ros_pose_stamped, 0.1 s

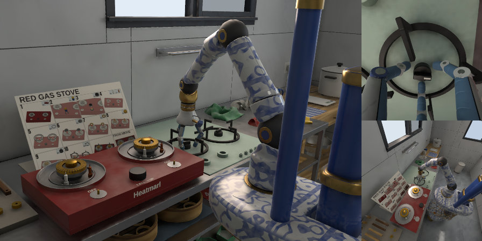R 507 -90 24, 0 0 -100, 69 72 0, 53, tips 0 -35 147, 30 17 146, -30 17 146. Base. Camera -426 924 576, 66 -69 -31, -71 -70 4
pose: {position: {x: 0.5069, y: -0.0902, z: 0.0243}, orientation: {x: -0.375, y: -0.927, z: 0.001, w: 0.001}}
gripper: {position: 0.0531}
thumb: {thumb_x: 0.0000, thumb_y: -0.0348, thumb_z: 0.1466}
index: {index_x: 0.0299, index_y: 0.0170, index_z: 0.1463}
middle: {middle_x: -0.0300, middle_y: 0.0170, middle_z: 0.1464}
base: {forward: 0.0000, left: 0.0000, turn_left: 0.000}

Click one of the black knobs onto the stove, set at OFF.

pose: {position: {x: 0.5078, y: -0.0896, z: 0.0243}, orientation: {x: -0.374, y: -0.927, z: 0.001, w: 0.001}}
gripper: {position: 0.0483}
thumb: {thumb_x: 0.0000, thumb_y: -0.0298, thumb_z: 0.1466}
index: {index_x: 0.0259, index_y: 0.0150, index_z: 0.1463}
middle: {middle_x: -0.0260, middle_y: 0.0150, middle_z: 0.1464}
base: {forward: -0.0001, left: 0.0001, turn_left: 0.000}
